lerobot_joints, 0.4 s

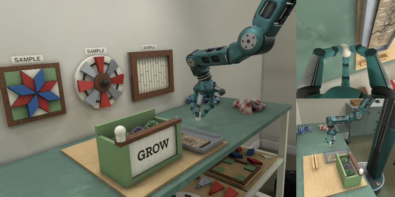R joints 10 23 63 -21 -98 -60, 499 -79 79, 17 20 -96, 63 73 27, 23, tips 0 -20 152, 17 10 152, -18 10 152. Torso joints 840. Base. Camera -3 751 361, 68 -70 -21, -72 -69 -7
{"j1.pos": 10.1, "j2.pos": 23.3, "j3.pos": 62.8, "j4.pos": -21.0, "j5.pos": -98.4, "j6.pos": -60.0, "grip.pos": 16, "thumb_x.pos": 0.0, "thumb_y.pos": -19.8, "thumb_z.pos": 152.2, "index_x.pos": 17.0, "index_y.pos": 9.8, "index_z.pos": 151.9, "middle_x.pos": -17.5, "middle_y.pos": 10.1, "middle_z.pos": 152.2, "t1.pos": 840.5, "forward.pos": 0.0, "left.pos": 0.0, "turn_left.pos": 0.0}

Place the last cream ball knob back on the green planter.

{"j1.pos": 10.0, "j2.pos": 23.6, "j3.pos": 62.0, "j4.pos": -21.0, "j5.pos": -98.1, "j6.pos": -59.8, "grip.pos": 6, "thumb_x.pos": 0.0, "thumb_y.pos": -12.1, "thumb_z.pos": 149.3, "index_x.pos": 8.2, "index_y.pos": 3.9, "index_z.pos": 147.8, "middle_x.pos": -7.5, "middle_y.pos": 3.1, "middle_z.pos": 147.2, "t1.pos": 840.5, "forward.pos": -84.9, "left.pos": 0.0, "turn_left.pos": 0.0}
